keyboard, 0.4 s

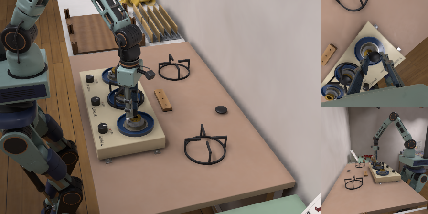R -98 813 1114, 0 100 0, -29 0 -96, 40. Base. Camera 966, 0 59 81, 100 0 0

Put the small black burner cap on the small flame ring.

> d7 f12 w18 q3 x10
